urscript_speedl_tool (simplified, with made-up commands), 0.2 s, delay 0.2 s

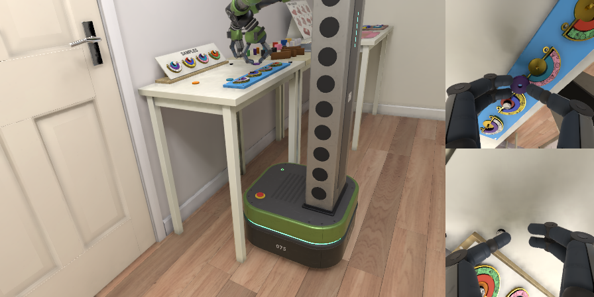R 53 250 1582, -1 100 1, 37 1 -93, 25, tips 0 -22 129, 12 20 131, -12 21 131. L 127 242 1326, 0 100 -1, 100 0 -7, 19, tips 0 18 129, 12 -18 131, -12 -19 131. Base. Camera 1087, -4 44 90, 100 9 0

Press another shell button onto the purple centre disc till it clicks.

right: speedl(in_tool([-0.003, -0.018, 0.020, 0.02, 0.00, 0.02]), a=5)
right: rq_move(203)
right: set_thumb([0.000, 0.000, 0.000])
right: set_index([0.000, 0.000, 0.000])
right: set_middle([0.000, 0.000, 0.000])
left: speedl(in_tool([0.010, 0.013, 0.010, 0.00, 0.00, 0.00]), a=5)
left: rq_move(246)
left: set_thumb([0.000, 0.000, 0.000])
left: set_index([0.000, 0.000, 0.000])
left: set_middle([0.000, 0.000, 0.000])
set_base([0.000, 0.000, 0.00])
